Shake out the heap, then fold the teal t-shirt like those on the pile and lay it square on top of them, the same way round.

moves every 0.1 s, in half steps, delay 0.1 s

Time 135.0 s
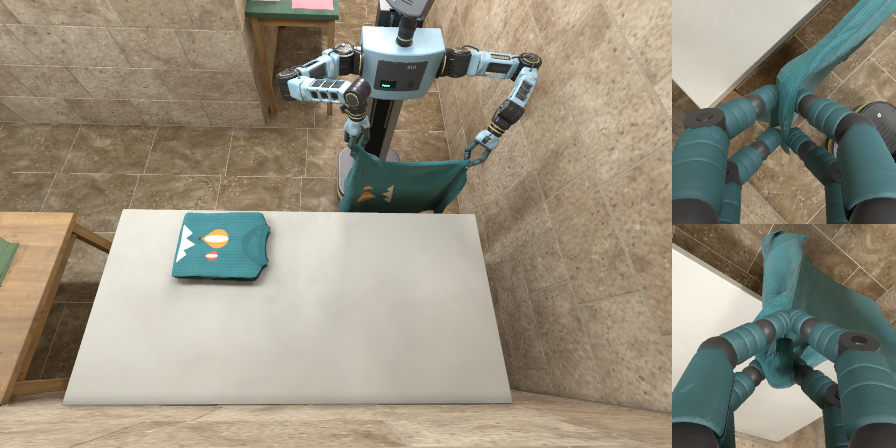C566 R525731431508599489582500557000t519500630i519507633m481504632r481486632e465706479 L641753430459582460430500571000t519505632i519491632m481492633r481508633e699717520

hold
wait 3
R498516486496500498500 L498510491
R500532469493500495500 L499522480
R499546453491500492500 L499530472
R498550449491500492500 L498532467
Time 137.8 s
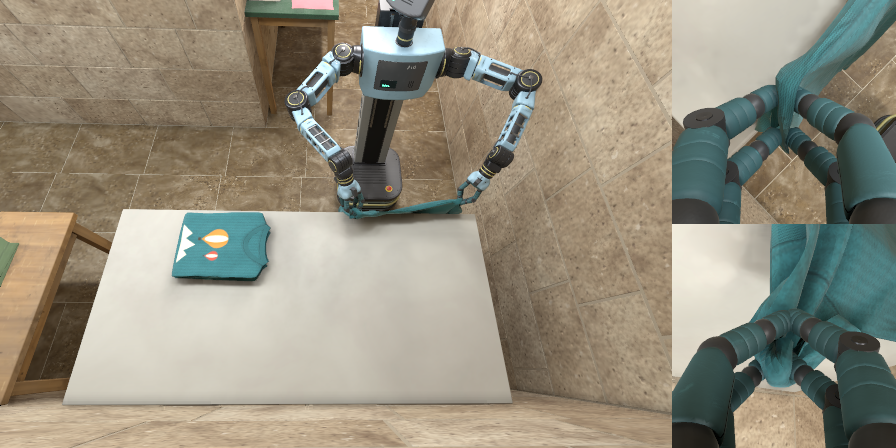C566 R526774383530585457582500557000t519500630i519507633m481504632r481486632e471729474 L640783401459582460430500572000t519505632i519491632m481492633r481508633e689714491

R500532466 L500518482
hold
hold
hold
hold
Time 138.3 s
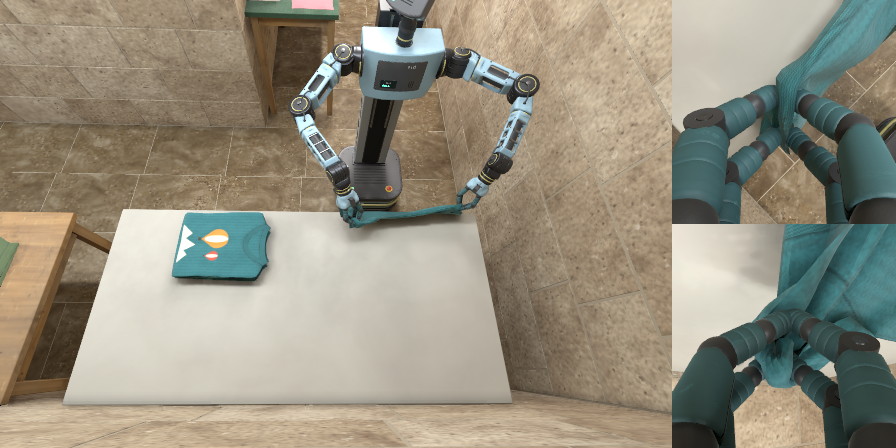C566 R526780378533582453582500557000t519500630i519507633m481504632r481486632e473731473 L640786398459582460430500571000t519505632i519491632m481492633r481508633e688715489

B501500500
B506500500
B515499500
B524499500
B533498500
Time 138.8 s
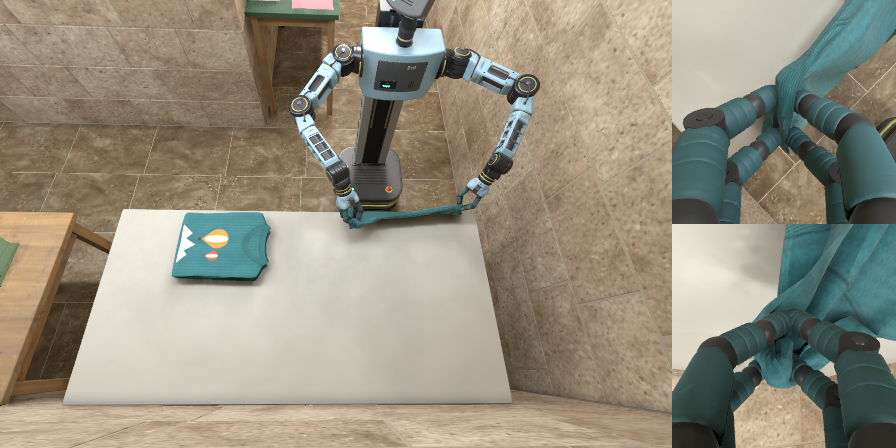C566 R525779374533582452582500557000t519500630i519507633m481504632r481486632e474731467 L640785395459582459430500571000t519505632i519491632m481492633r481508633e687715483

B540498500
B546498500
B550498500
B553497500
B554497500
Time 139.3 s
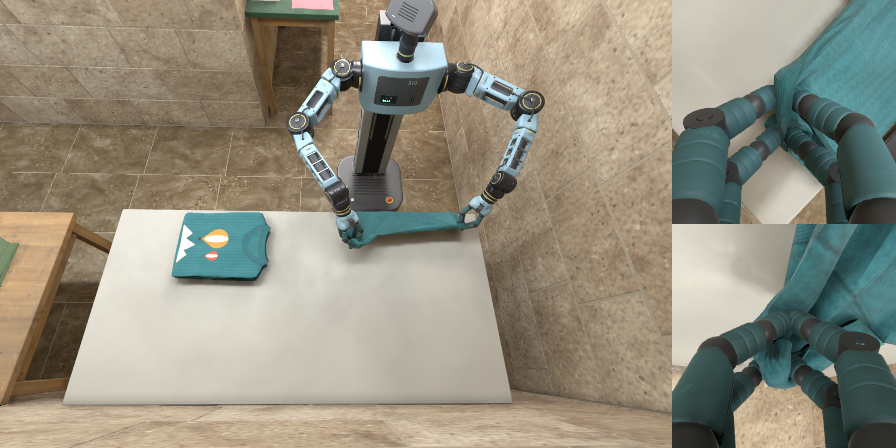C566 R524780351533582453583500556000t519500630i519507633m481504632r481486632e472731443 L639786371459582460430500571000t519505632i519491632m481492633r481508633e686715458

B553498500
B550498500
B545498500
B540498500
B533498500
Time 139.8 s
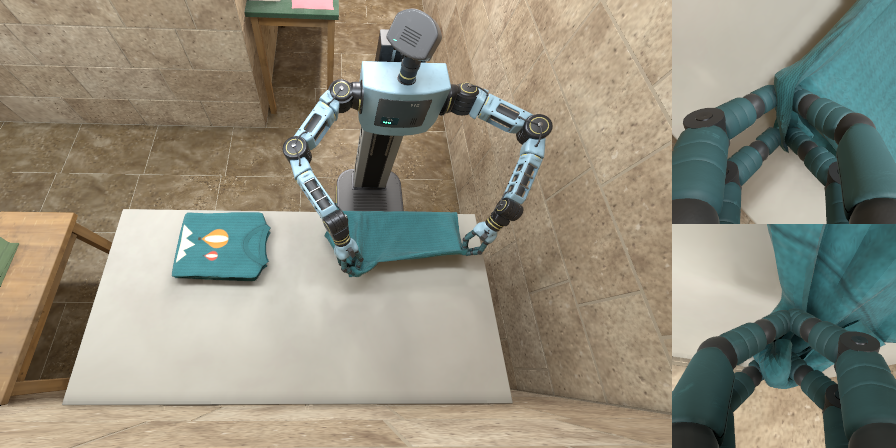C566 R523780324533582453583500556000t519500630i519507633m481504632r481486632e470731417 L638786344459582460430500571000t519505632i519491632m481492633r481508633e685715433

B525498500
B515499500
B507500500
hold
hold
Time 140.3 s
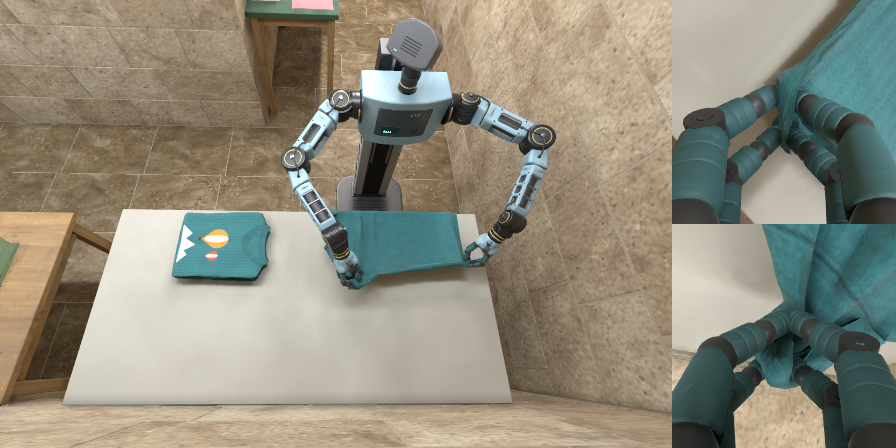C566 R522779316533582453582500557000t519500630i519507633m481504632r481486632e471732410 L637785336459582460430500571000t519505632i519491632m481492633r481508633e684715425

hold
hold
hold
hold
hold
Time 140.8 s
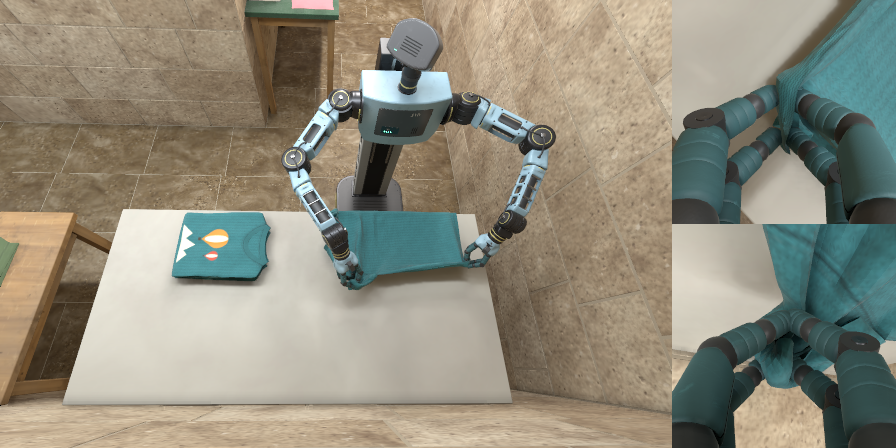C566 R522779315533582453583500556000t519500630i519507633m481504632r481486632e471732410 L637785336459582459430500571000t519505632i519491632m481492633r481508633e684715425

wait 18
B503500500
B510500500
B520500500
B529499500
B537499499
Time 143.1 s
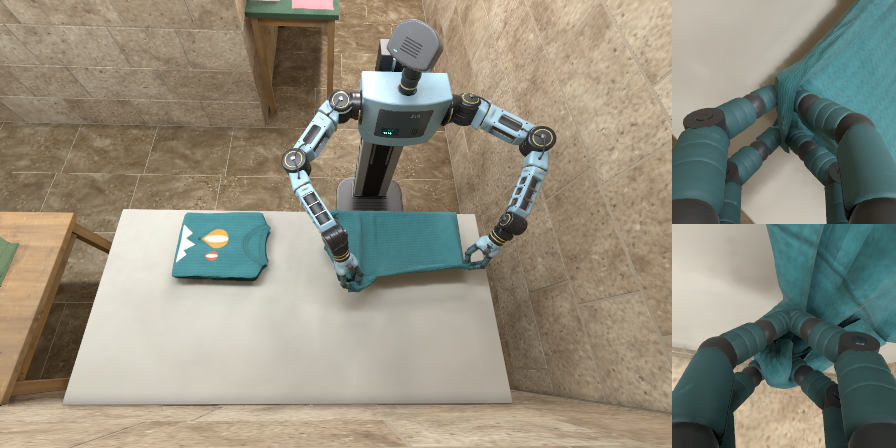C566 R522779310533582452583500556000t519500630i519507633m481504632r481486632e471732402 L637785330459582459430501571000t519505632i519491632m481492633r481508633e684716417

B543499499
B548499499
B552499500
B554499499
B555499499
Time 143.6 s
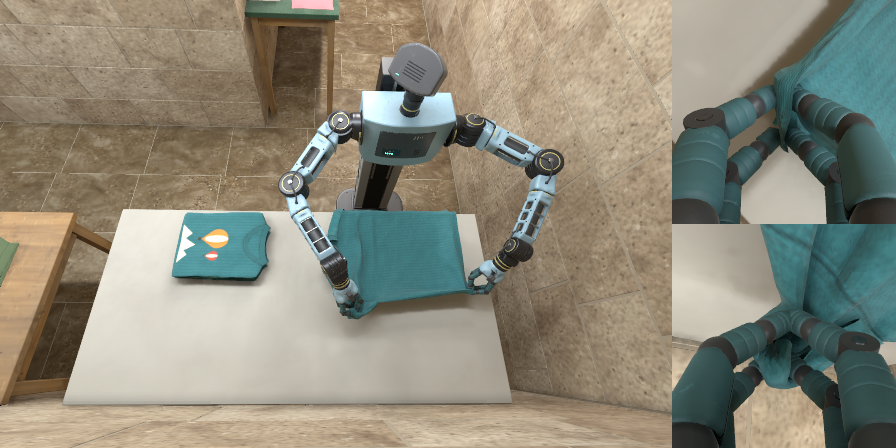C566 R521779285532582453583500556000t519500630i519507633m481504632r481486632e469731377 L636785305459582460430500572000t519505632i519491632m481492633r481508633e684715392

L498500501 B554499499
B552499500
B547499499
B542499499
B535500499
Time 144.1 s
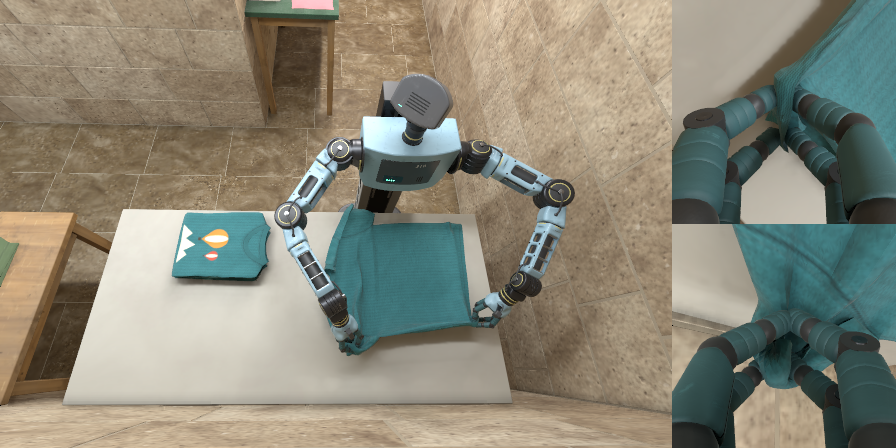C566 R520780257532582453583500556000t519500630i519507633m481504632r481486632e468731351 L635786277459582460430500572000t519505632i519491632m481492633r481508633e683715366

B528500500
B519500500
B510499500
hold
hold
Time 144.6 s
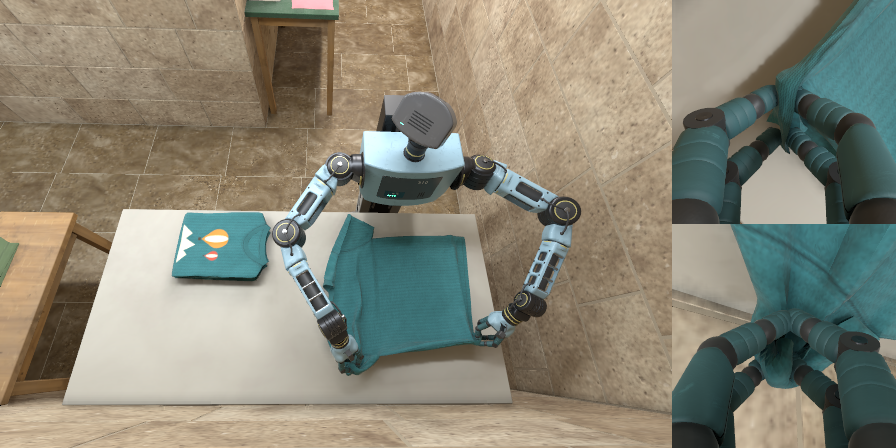C566 R519780246532582453583500556000t519500630i519507633m481504632r481486632e467731343 L634786266459582460431500572000t519505632i519491632m481492633r481508633e683715357

hold
hold
hold
hold
hold
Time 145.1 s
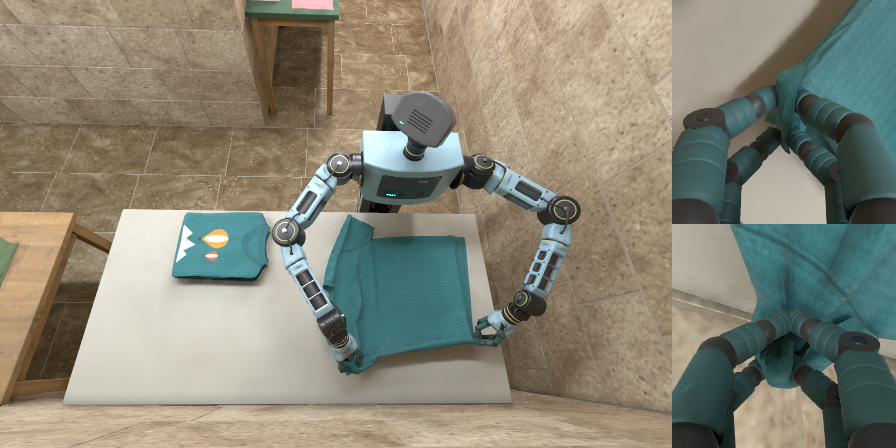C566 R519780247532582453583500556000t519500630i519507633m481504632r481486632e468731342 L634786266459582460430500572000t519505632i519491632m481492633r481508633e683715357

hold
R500516497500504500500 L500508500503500497500
R499532493500510500500 L499520496506500492500
R501546489500514500500 L499528493509500489500
R500550487500516500500 L498532491509500489500
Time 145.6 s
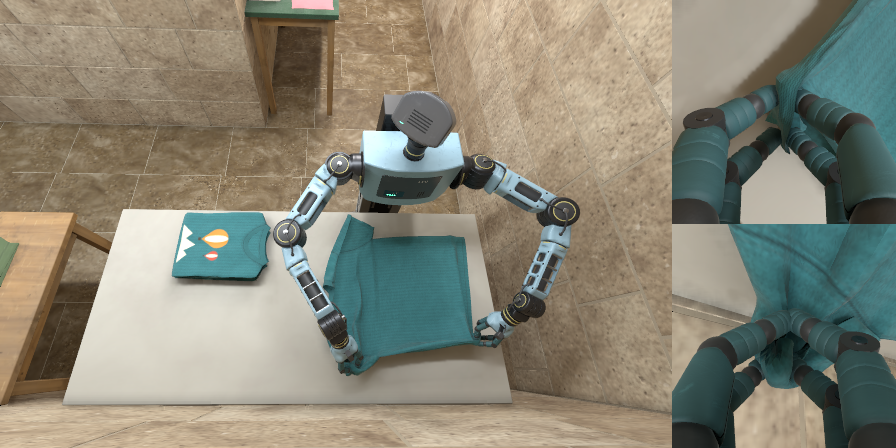C566 R519784245530582451585500553000t519500630i519507633m481504632r481486632e469733342 L634788265461584462430500572000t519505632i519491632m481492633r481508633e681715354

R501552489500516500500 L496532493509500489500
R500552487498516501500 L499532493511498488500
R500550487498514501500 L499530493511498488500
R500548487498514501500 L499528493509500489500
R499534493 L497520497506500492500
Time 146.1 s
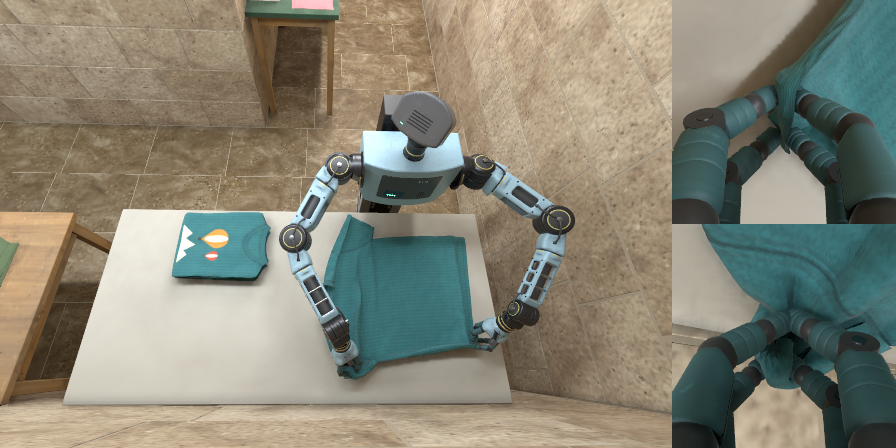C566 R519794242525582449590500544000t519500630i519507633m481504632r481486632e474737340 L634795263468590469430500572000t519505632i519491632m481492633r481508633e676717348

R500518497 L499510498
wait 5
Rt500535468i500450440m500451440r500553445
Rt500519488i500460469m500462470r500542472
Rt500480506i500501500m500501500r500498502
Rt500444504i500554501m500552503r500453501
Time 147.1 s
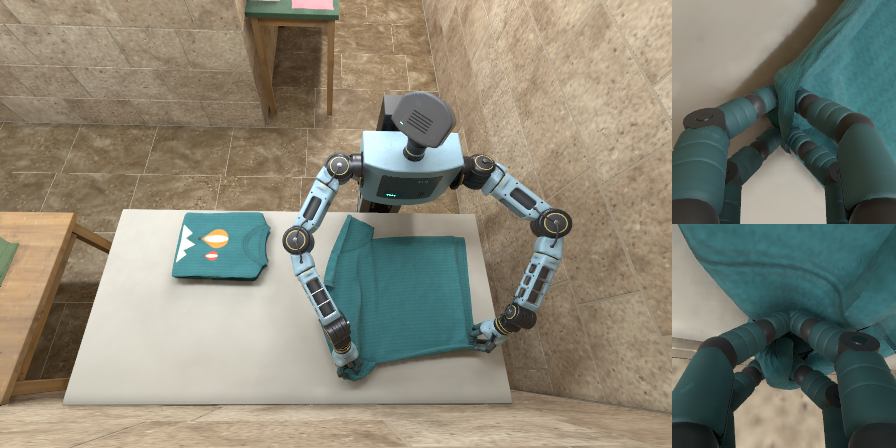C566 R519797241523582448591500542000t519498631i519507632m481504632r481486632e475738340 L634797263470591470430500572000t519505632i519491632m481492633r481508633e674717347

Rt500441500i500560499m500567497r500445497
Rt500457495m500560493r500451494
Rm500527493r500479495
Rm500507497r500495498
Rt500498499m500499500r500501500
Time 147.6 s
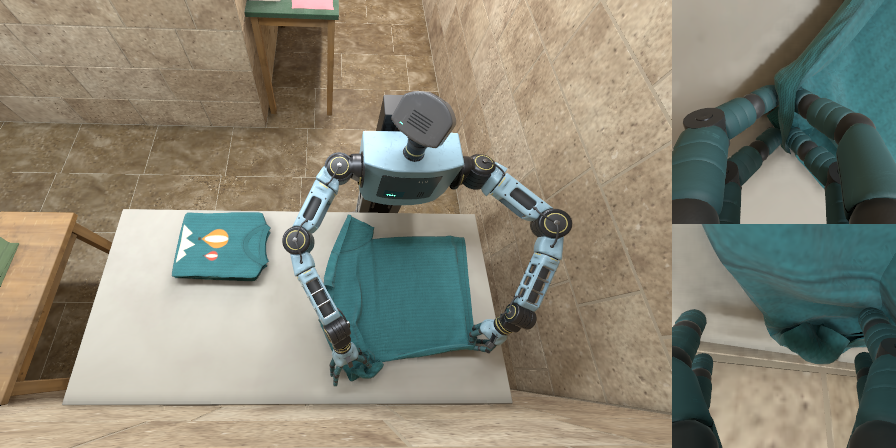C566 R519797241523582448591500541112t519435632i519564632m481568631r481432631e475738340 L634797263470591470430500572000t519505632i519491632m481492633r481508633e674717347

hold
Rr500501500
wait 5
R501496504
R501486507
R499472511
R499462514
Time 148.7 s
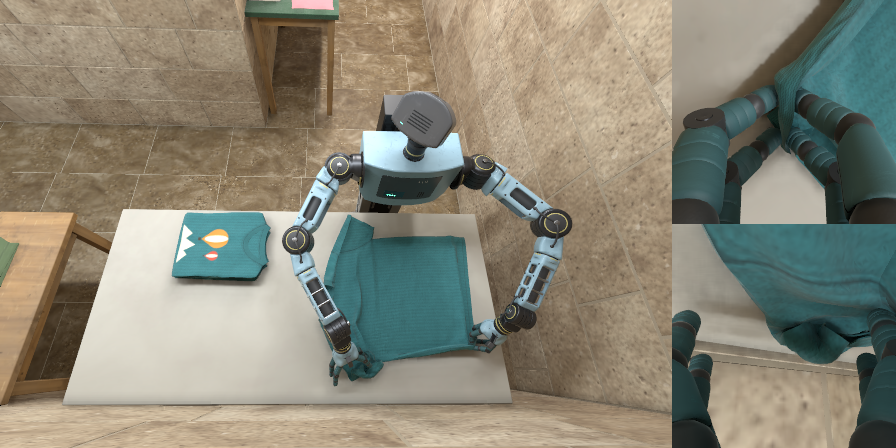C566 R519796242523582448591500541112t519434631i519566631m481566631r481434631e474737340 L634797263470591470430500571000t519505632i519491632m481492633r481508633e674717347

R499456514
R500456516
R500456516
R500456516
R499456514
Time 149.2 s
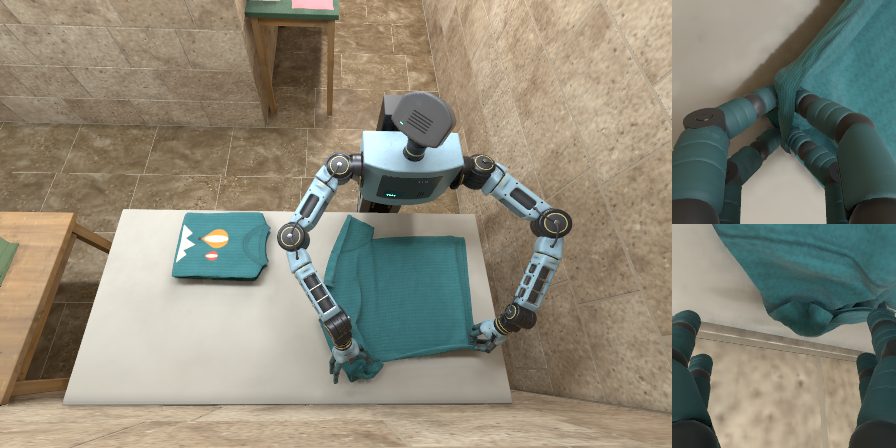C566 R519787244523582448591501541112t519434631i519566631m481566631r481434631e470734341 L634797263470591470430500571000t519505632i519491632m481492633r481508633e674717347

R499456514
R500456516
R500452518499490508500
R495450522497480518500
R495448525495470525500
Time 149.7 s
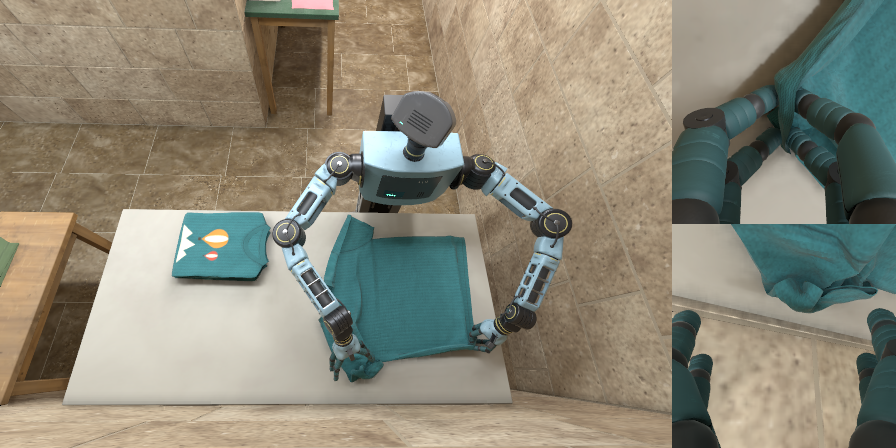C566 R519778247523582448590503543112t519434631i519566631m481566631r481434631e467730343 L634797263470591470430500571000t519505632i519491632m481492633r481508633e674717347

R495446525495466528500
R494446526495466531500
R494446526495466531500
R494446526495466531500
R494448526496466530500
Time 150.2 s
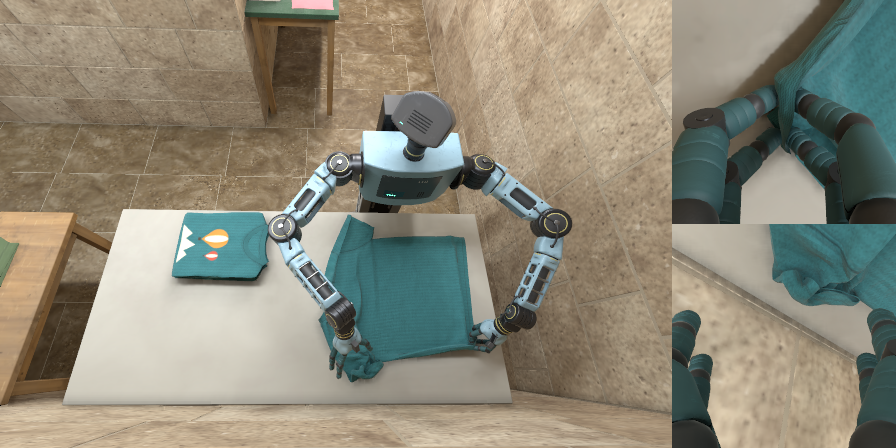C566 R518767252517585449575522563112t519434631i519566631m481566631r481434631e464724344 L634797263470591470430500572000t519505632i519491632m481492633r481508633e674717347

R494446526496466530500
R494446526496466530500
R495446528495466531500e496466501
R495450525495468528500
R497464518497478521500
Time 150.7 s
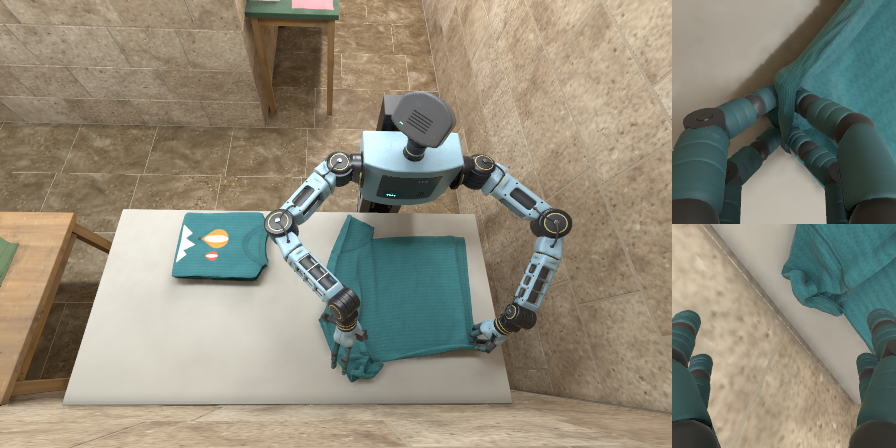C566 R517756257511586450551538577112t519434631i519566631m481566631r481434631e463718345 L634797263470591470430500572000t519505632i519491632m481492633r481508633e674717347

hold
R500492506
hold
hold
hold
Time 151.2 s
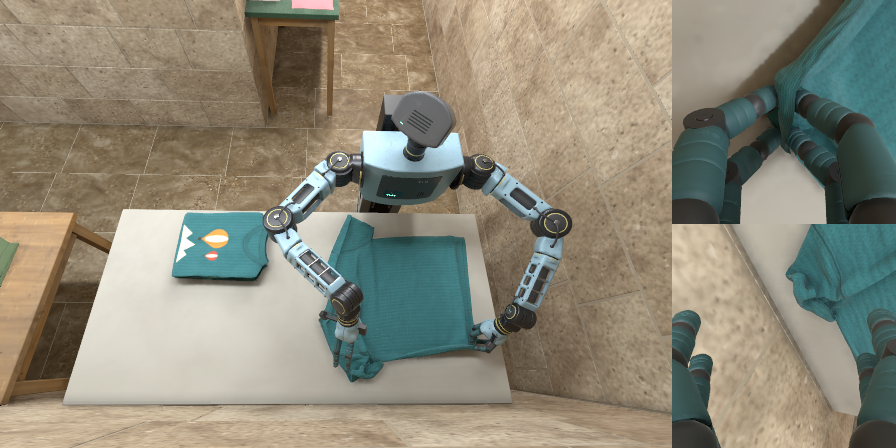C566 R516753259509586450543542580112t519434631i519566631m481566631r481434631e463716345 L634797263470591470430500572000t519505632i519491632m481492633r481508633e674717347

R498482510498488510500
R496466517497478518500
R494452524495470525500
R494448526495468528500
R494446526495466531500
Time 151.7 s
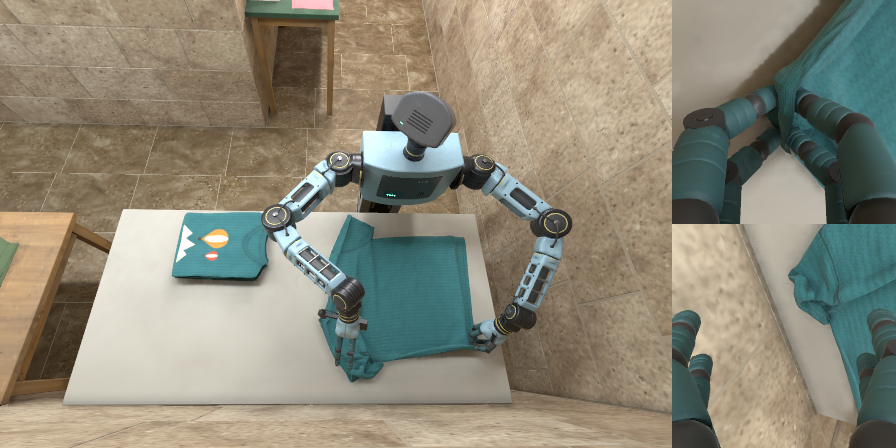C566 R515747261506586449526548584112t519434631i519566631m481566631r481434631e462714346 L634797263470591470430500572000t519505632i519491632m481492633r481508633e674717347

R494446526495466531500
R494446526495466531500
R495446528495466531500
R501446528497464527500
R508446530499462527500
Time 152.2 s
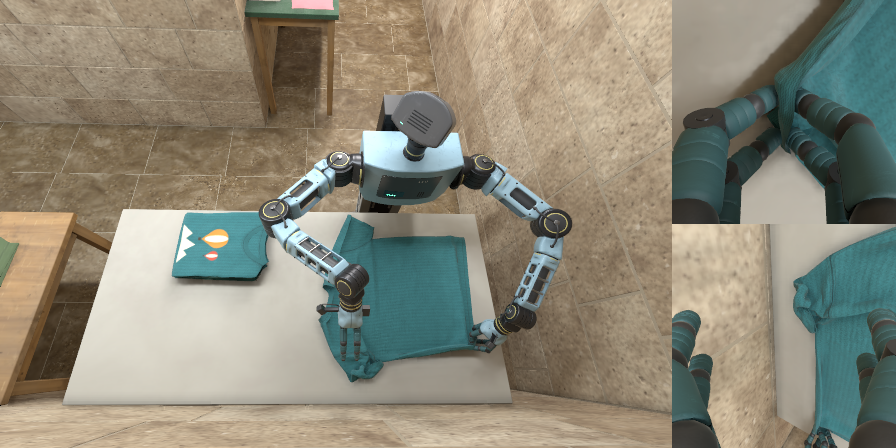C566 R514736267500585447494553585112t519434631i519566631m481566631r481434631e461709347 L634797263470591470430500571000t519505632i519491632m481492633r481508633e674717347

R512444529500462524500
R515444529501460526500
R515444529501460526500
R513446531501460526500
R513444531500460524500
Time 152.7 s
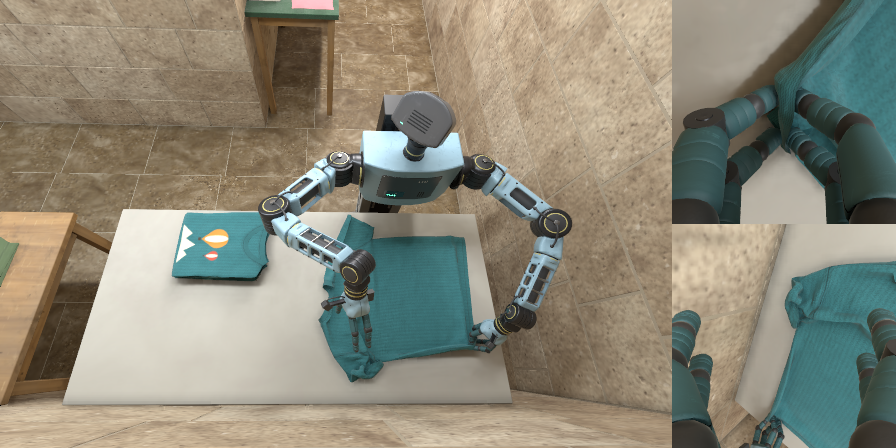C566 R517724272500585447461549578112t519434631i519566631m481566631r481434631e462704348 L634797263470591470430500571000t519505632i519491632m481492633r481508633e674717347

R513444531500460524500
R513444528500460524500
R515444529500460524500
R513444528501462526500
R513444531501460526500
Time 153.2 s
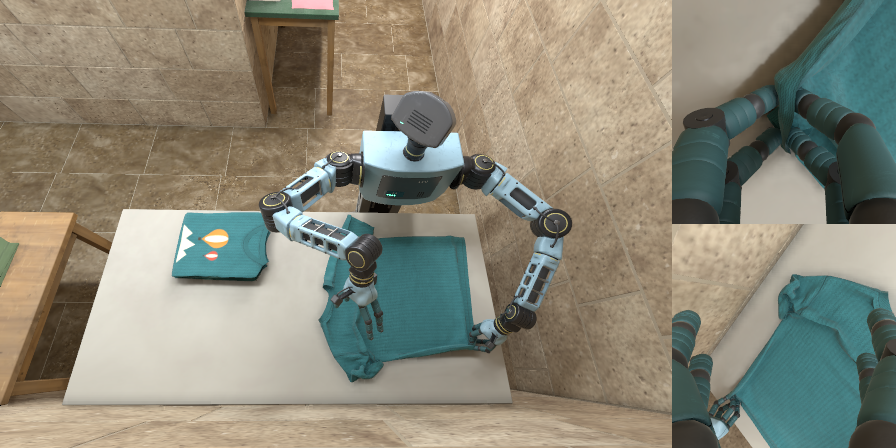C566 R520713278500585447433539563112t519434631i519566631m481566631r481434631e463698348 L634797263470591470430500571000t519505632i519491632m481492633r481508633e674717347

R513444531501460526500
R513446531500460524500
R515444529500460524500e517468501
R515444529500462524500e518464503
R515444529501462526500e520468502
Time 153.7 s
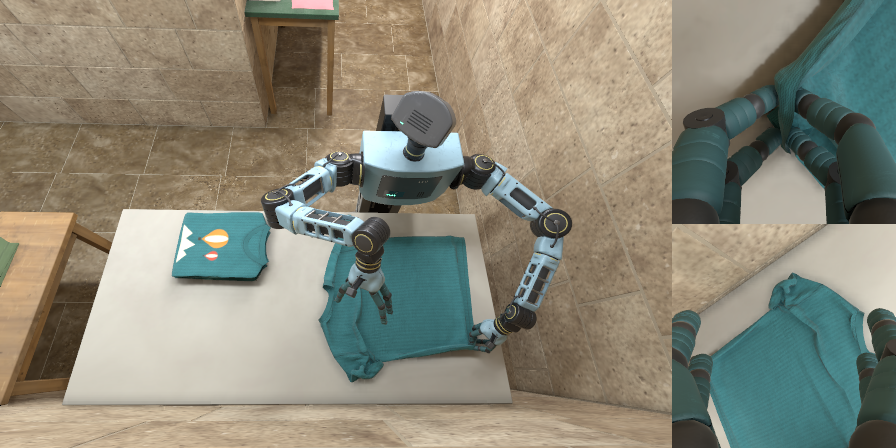C566 R523702283500585447412525540112t519434631i519566631m481566631r481434631e466692348 L634797263470591470430500572000t519505632i519491632m481492633r481508633e674717347

R513444531501460526500
R512446529500460524500
R513446531500460524500e518466506
R513446531500460524500e519458513
R513446528501462523500e518454518
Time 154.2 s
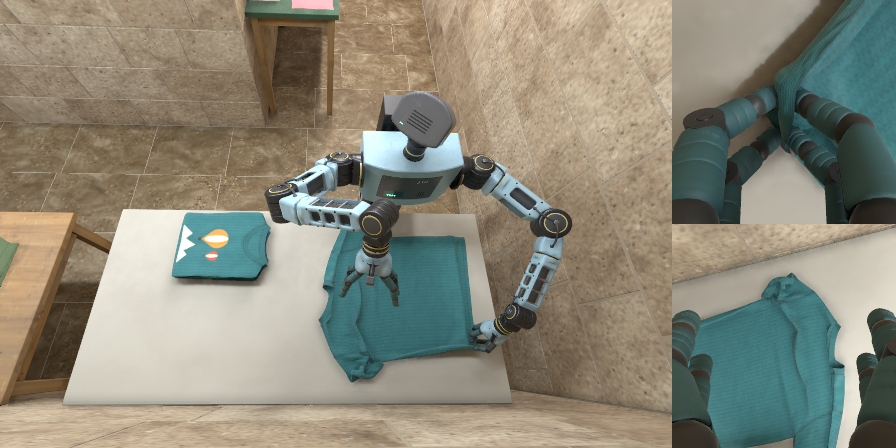C566 R526690289500585447401508514112t519434631i519566631m481566631r481434631e469685349 L634797263470591470430500571000t519505632i519491632m481492633r481508633e674717347

R510460521500474516500e515466514
R505478512499486508500
hold
hold
hold
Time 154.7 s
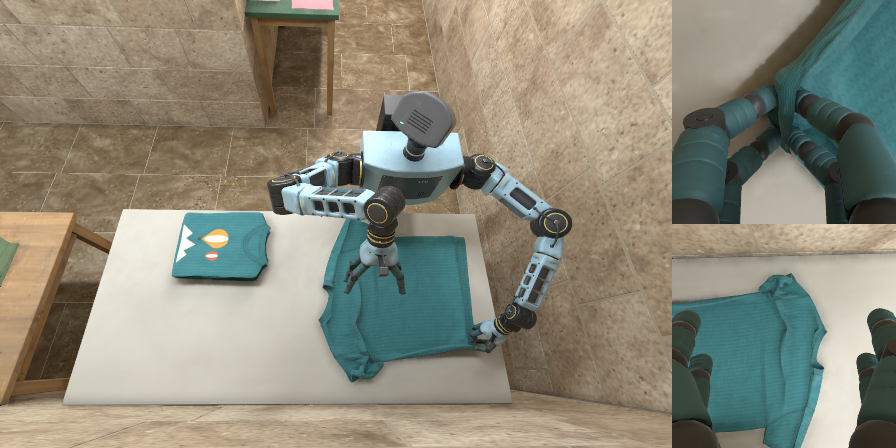C566 R527685291500585447400501502112t519434631i519566631m481566631r481434631e471681352 L634797263470591470430500572000t519505632i519491632m481492633r481508633e674717347

hold
R498500504
R493518511503500500500t500512500i500488500m500488500r500512500
R487550525510502499500
R479580537516504500500t500511499i500490499m500489499r500511499
R472598545520504499500t500511499i500491499m500489499r500510499
R471604546520504499500t500512500i500490500m500488500r500511500
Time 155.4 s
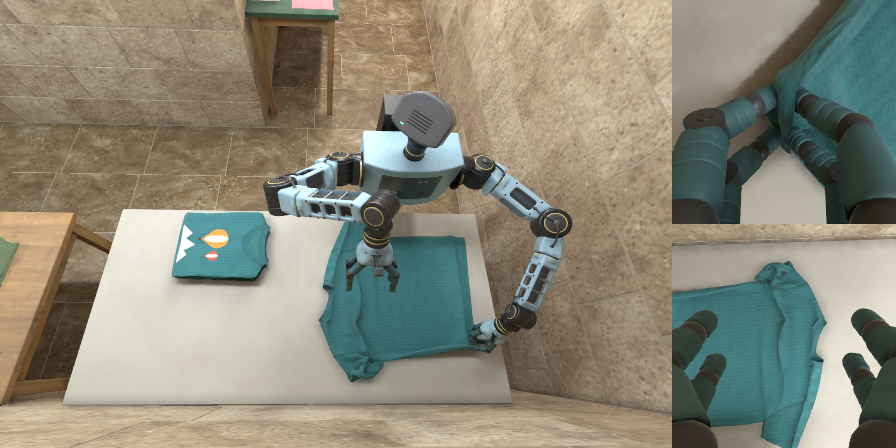C566 R524696296499588453400501503087t519449631i519553631m481552631r481448631e466685353 L634797263470591470430500572000t519505632i519491632m481492633r481508633e674717347

R472606548520504499500t500513500i500489500m500487500r500512500
R472604548520506499500t500513500i500489500m500487500r500512500
R472604548520506499500t500505500i500489500m500489500r500512500
R472604548521504497500t500505500i500490500m500495500r500505500e463540524
R472606548521504497500i500495500m500496500r500505500
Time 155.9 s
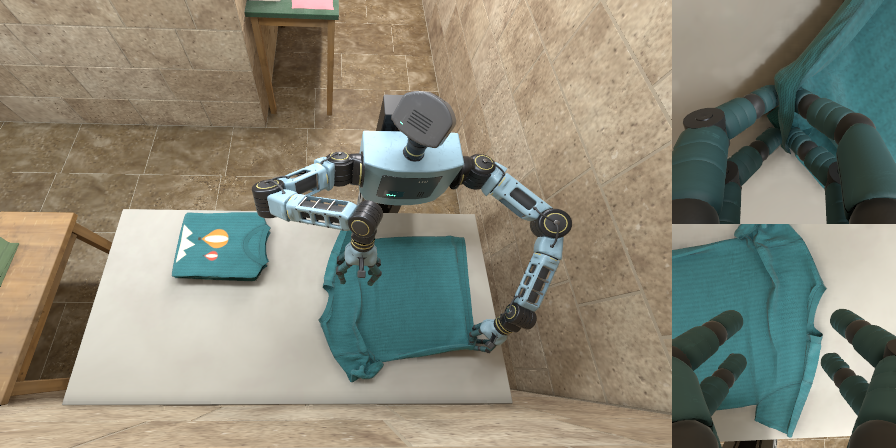C566 R519718305499594465400501507057t519464631i519537631m481536631r481464631e456695357 L634797263470591470430500572000t519505632i519491632m481492633r481508633e674717347

R472606548523504499500t500501500i500499500m500499500r500501500
R472604548521504500500t500507499i500489498m500487498r500513498
R474604546520504499500t500501500i500499500m500499500r500501500
R474604546520504499500i500499500r500499500
R472604548520506499500m500504501
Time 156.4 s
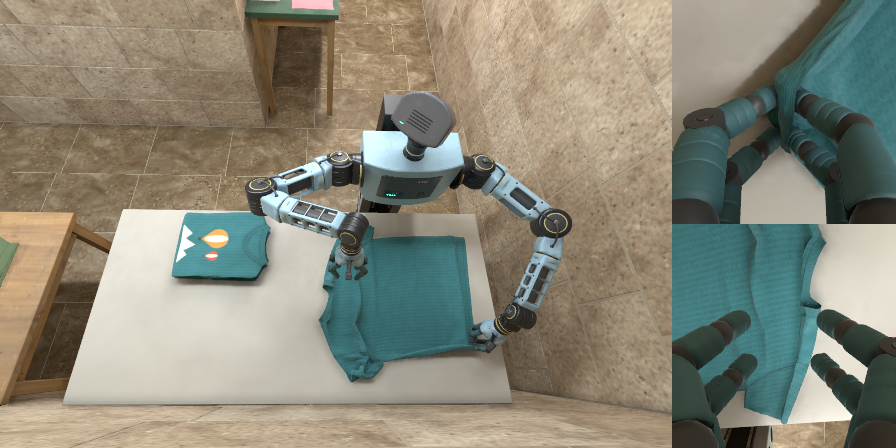C566 R513740315499598479400501510047t519468631i519532631m481531631r481469631e449704363 L634797263470591470430500572000t519505632i519491632m481492633r481508633e674717347

R472606548520506499500i500501500r500498500
R472606548520504499500i500501500
R472606548520504499500
R472604548520504499500
R472604548520504499500
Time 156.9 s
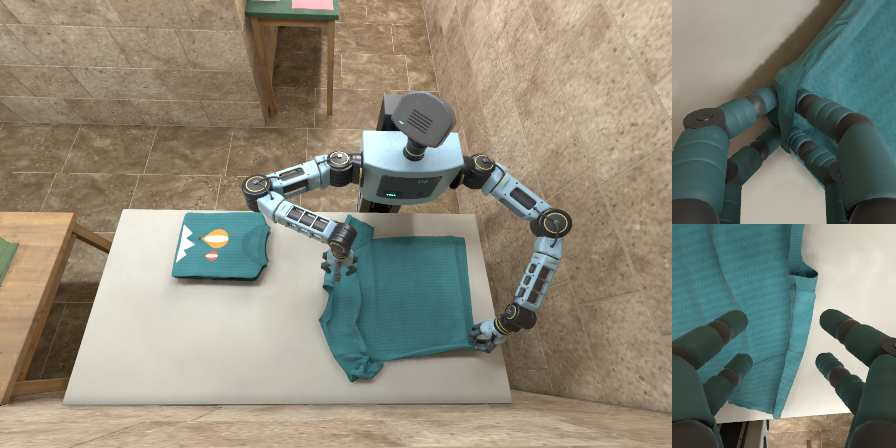C566 R508762324500600493401501513049t519467631i519533631m481533631r481467631e444713371 L634797263470591470430500572000t519505632i519491632m481492633r481508633e674717347

R479586539517504498500
R487554527
hold
hold
hold
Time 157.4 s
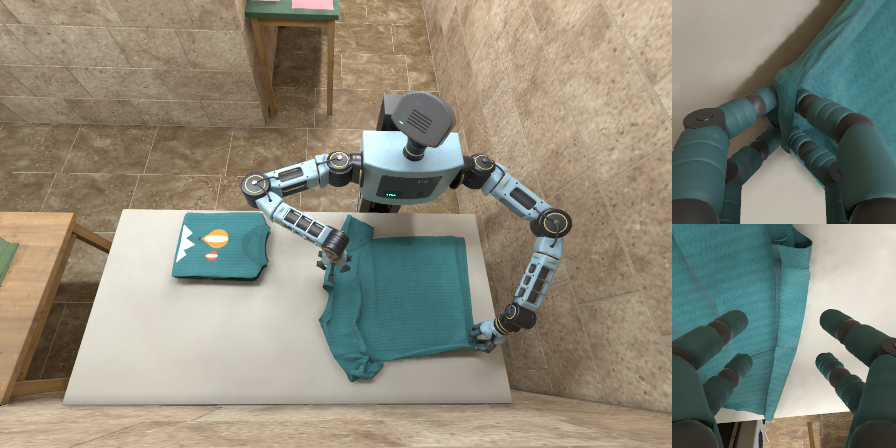C566 R505773329500600500401500515049t519467631i519533631m481533631r481467631e443716375 L634797263470591470430501571000t519505632i519491632m481492633r481508633e674717347

hold
R498524504t500494500i500506500m500506500r500494500
R497550508t500490500i500510500m500510500r500490500
R493572511t500491500
R495578512498500501500i500506500
R493578514e500512497
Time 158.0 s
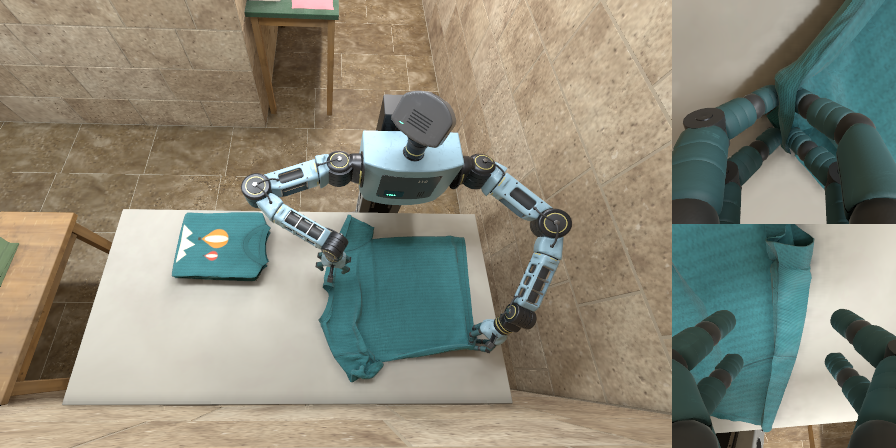C566 R504783330500600501401500515068t519458631i519542631m481542631r481458631e442719375 L634797263470591470430501571000t519505632i519491632m481492633r481508633e674717347

R495576512
R495562510
R498548507
R498536504
R500530503
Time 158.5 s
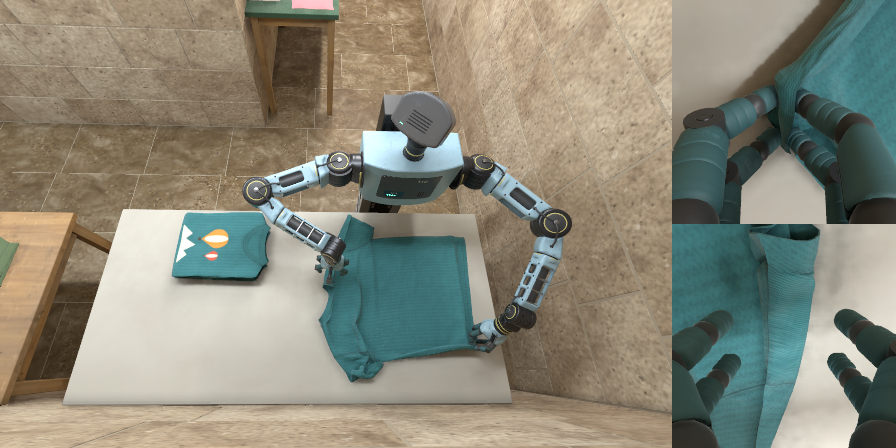C566 R503795332500600500401500515069t519457631i519543631m481543631r481457631e443721375 L634797263470591470430501571000t519505632i519491632m481492633r481508633e674717347

R500530503
R500526503
R500518503
R500510503
hold
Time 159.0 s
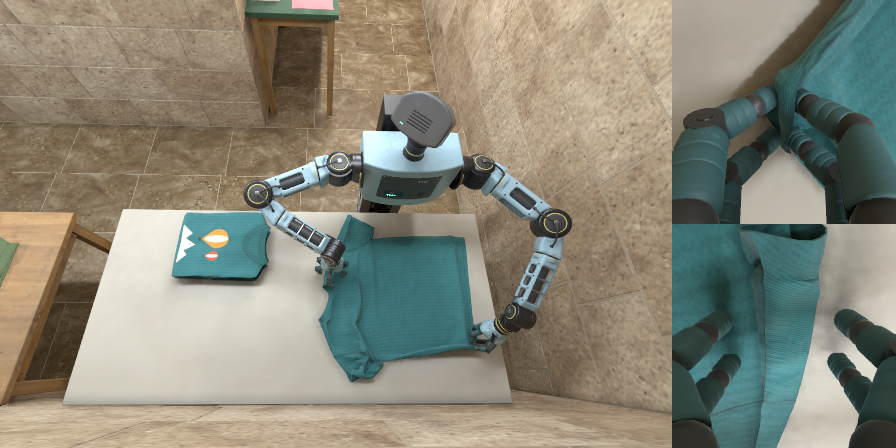C566 R503800332500600500401500515069t519457631i519543631m481543631r481457631e443722374 L634797263470591470430501571000t519505632i519491632m481492633r481508633e674717347

hold
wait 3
R490500501
R482500500
R474500501
R470498502
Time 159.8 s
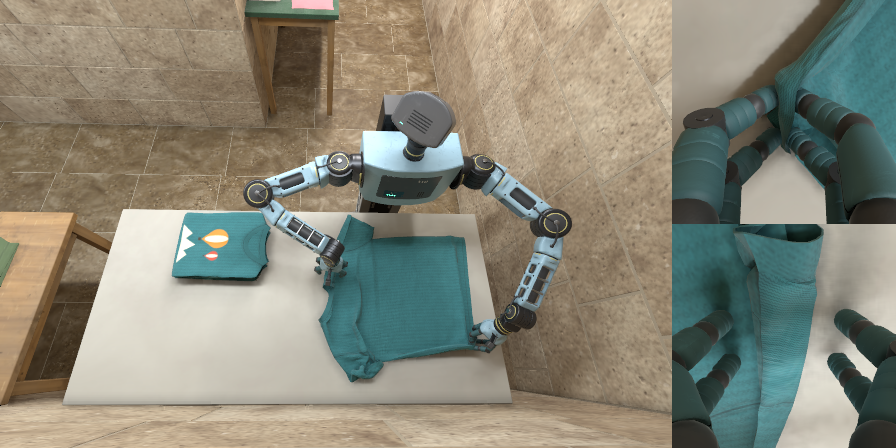C566 R502801332500600500401500515069t519457631i519543631m481543631r481457631e442722376 L634797263470591470430500571000t519505632i519491632m481492633r481508633e674717347

R470498502
R470498502
R470500502
R470500502
R470500502
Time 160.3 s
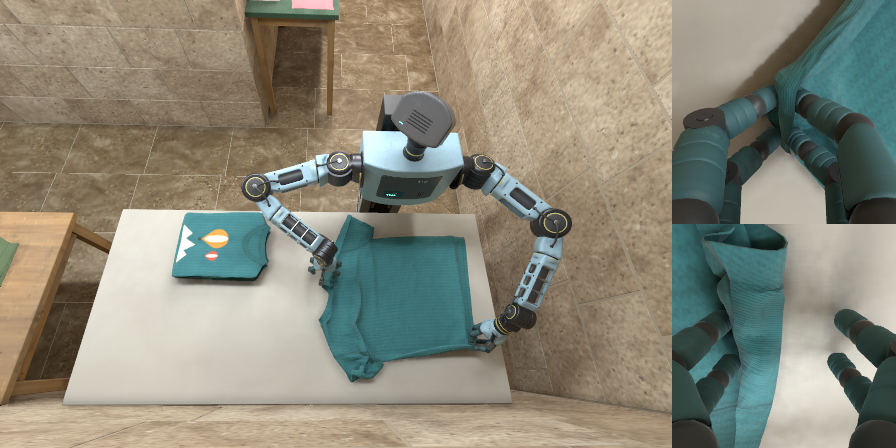C566 R495800332500600500401500515069t519457631i519543631m481543631r481457631e441722381 L634797263470591470430500571000t519505632i519491632m481492633r481508633e674717347

R470500502
R470500502
R470500502
R470500502
R470500502
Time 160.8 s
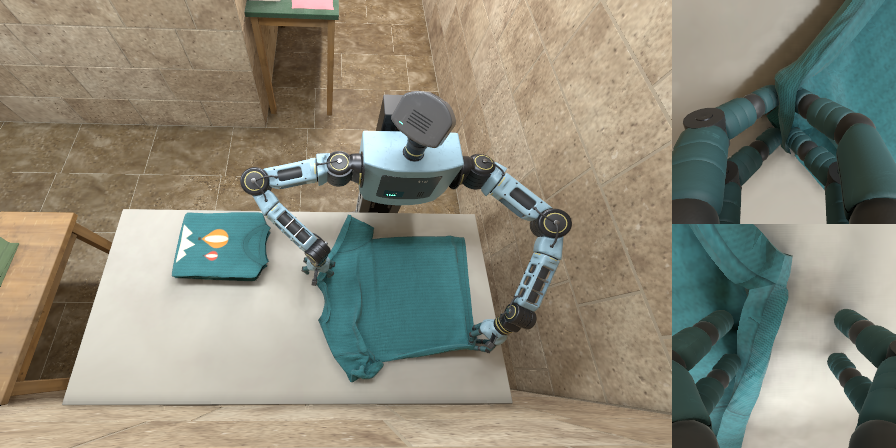C566 R489800332500600500401500515069t519457631i519543631m481543631r481457631e440721386 L634797263470591470430500571000t519505632i519491632m481492633r481508633e674717347

R470500502
R472500501
R472500501
R470500502
R470498502
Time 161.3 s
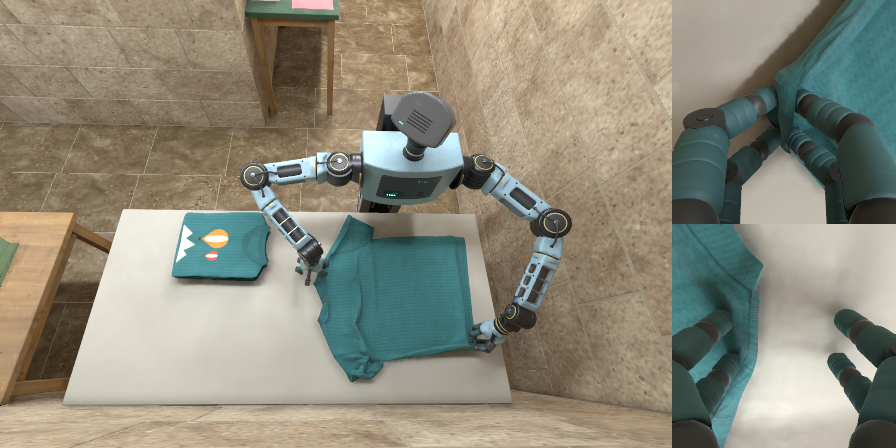C566 R483801332500600500401500515069t519457631i519543631m481543631r481457631e439720390 L634797263470591470430501571000t519505632i519491632m481492633r481508633e674717347

R470498502
R470500502
R470498502500500500500
R470486502
R470470502
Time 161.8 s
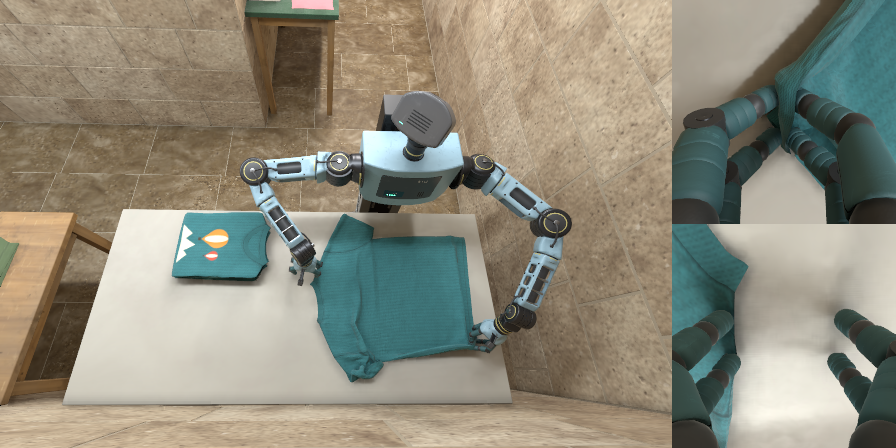C566 R477800332500600500401500515069t519457631i519543631m481543631r481457631e439720394 L634797263470591470430501571000t519505632i519491632m481492633r481508633e674717347

R471460503
R476454500
R494444487497500500500
R518434472494498500500
R536426459492496499500
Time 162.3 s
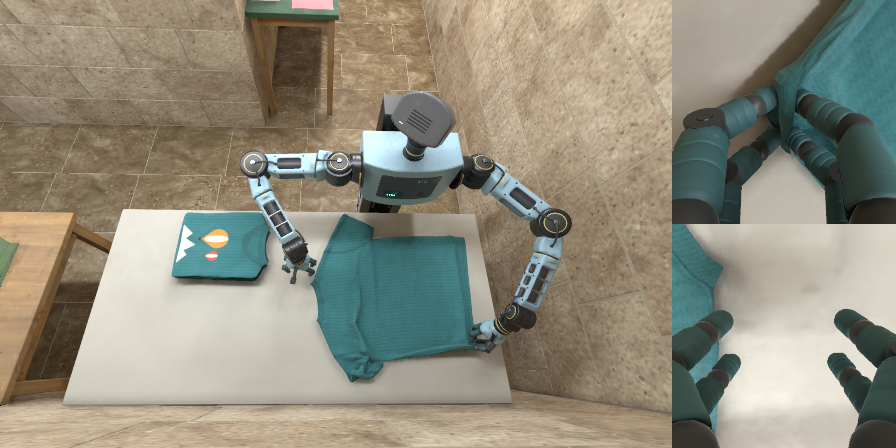C566 R472791331500600499401500515069t519457631i519543631m481543631r481457631e439719398 L634797263470591470430501571000t519505632i519491632m481492633r481508633e674717347

R543422455490496501500
R545422454490496501500
R546420455490496501500
R546422455490496501500
R547422454490496501500
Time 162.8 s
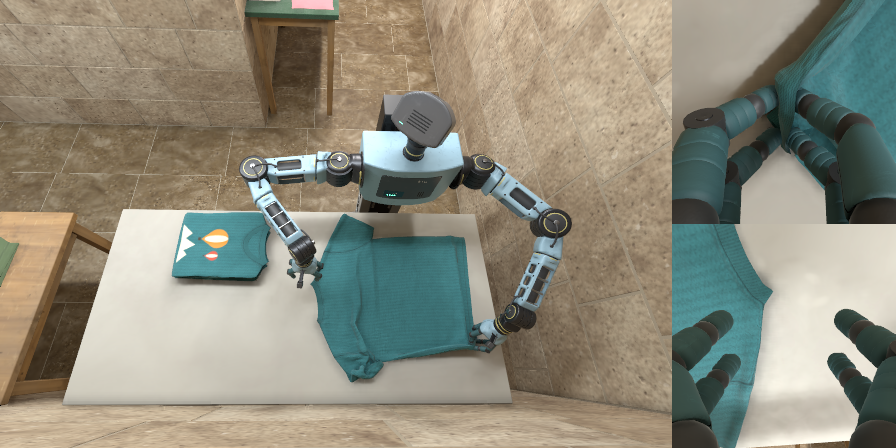C566 R481775321500600492401501512069t519457631i519543631m481543631r481457631e439718389 L634797263470591470430501571000t519505632i519491632m481492633r481508633e674717347

R546422452490498501500e513480436
R543424455492498499500e514476440
R532444470494498500500
hold
hold
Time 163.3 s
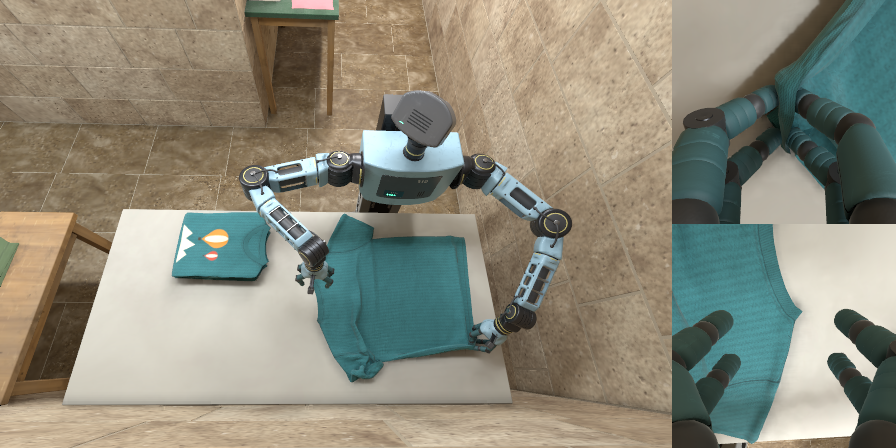C566 R489761312500599487401501510069t519457631i519543631m481543631r481457631e441714379 L634797263470591470430501571000t519505632i519491632m481492633r481508633e674717347

hold
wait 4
R498502501
hold
hold
R501500502
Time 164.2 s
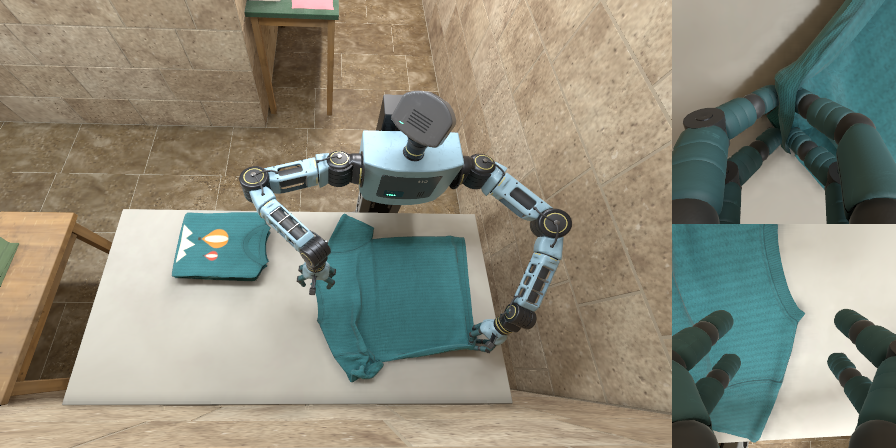C566 R490761311500599487401501510069t519457631i519543631m481543631r481457631e442714378 L634797263470591470430501571000t519505632i519491632m481492633r481508633e674717347

hold
hold
R518486474490498501500t500494500i500506500m500506500r500494500
R535472446484496500500t500490500i500510500m500511500r500490500
R550460423479496503500i500509500
R556456415477496501500
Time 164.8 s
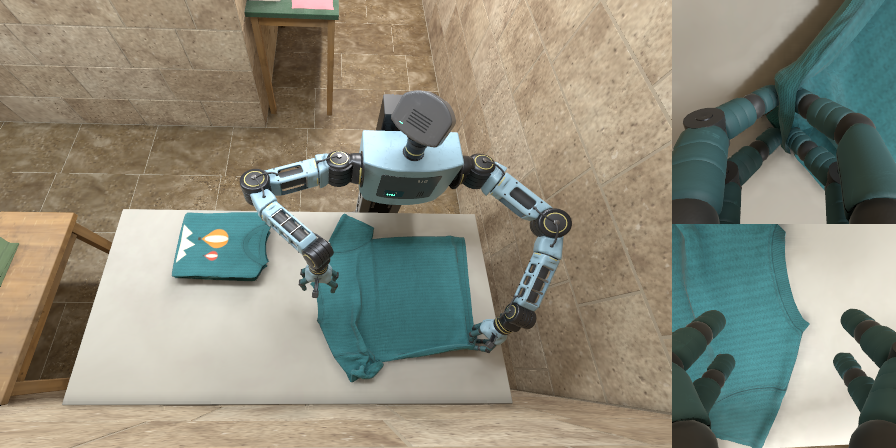C566 R494758304500598480400501509086t519449631i519550631m481551631r481450631e444713372 L634797263470591470430501571000t519505632i519491632m481492633r481508633e674717347

R558456414476496502500
R558456414476496502500m500501500
R558454414474496501500r500499500
R558454414474496501500e547474436
R556456412474496501500e547474441
